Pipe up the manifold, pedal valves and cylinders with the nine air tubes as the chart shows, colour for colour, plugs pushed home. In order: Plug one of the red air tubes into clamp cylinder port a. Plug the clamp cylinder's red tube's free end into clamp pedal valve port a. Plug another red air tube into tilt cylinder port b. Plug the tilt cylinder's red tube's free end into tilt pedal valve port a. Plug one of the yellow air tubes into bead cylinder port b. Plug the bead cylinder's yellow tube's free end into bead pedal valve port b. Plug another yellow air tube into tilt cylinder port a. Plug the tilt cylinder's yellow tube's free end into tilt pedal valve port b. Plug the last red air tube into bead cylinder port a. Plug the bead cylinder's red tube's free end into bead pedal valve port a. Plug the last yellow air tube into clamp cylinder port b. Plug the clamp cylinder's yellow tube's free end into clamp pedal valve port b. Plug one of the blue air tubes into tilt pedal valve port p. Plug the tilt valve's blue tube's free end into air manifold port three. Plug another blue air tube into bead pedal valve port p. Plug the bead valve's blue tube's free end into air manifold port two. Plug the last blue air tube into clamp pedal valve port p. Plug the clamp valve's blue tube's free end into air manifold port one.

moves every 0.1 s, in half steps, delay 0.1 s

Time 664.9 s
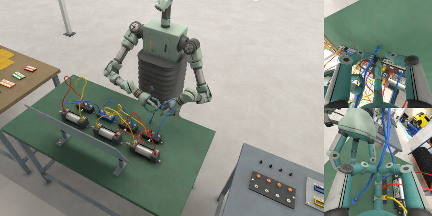C546 R509764500580534451448500415002t500488632i507505632m495504632e421756585 L520781510439579507578561491040t500528646i524486646m476486646e594774550

hold
hold
hold
L486508495501512502500e475504490
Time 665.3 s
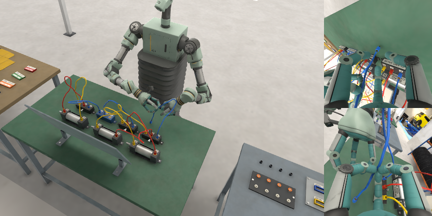C546 R509764500580534451448500415002t500488632i507505632m495504632e421756585 L520781510439579507578561491040t500528646i524486646m476486646e594774550

L473520487501528504500e455506479
L454536477500548508500e431504467
L442546470499560513500e413500456
L433554469498566517500e402496454
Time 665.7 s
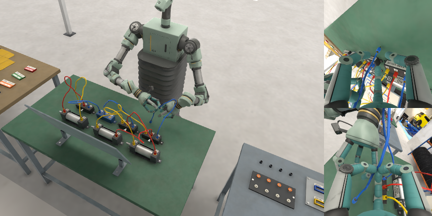C546 R509764500580534451448500415002t500488632i507505632m495504632e421756585 L517784508439578514576563483040t500528646i524486646m476486646e589775548

L430558474499562519500e395494458
L433560491500548516500e401502480
L439560511499532511500
L446554523
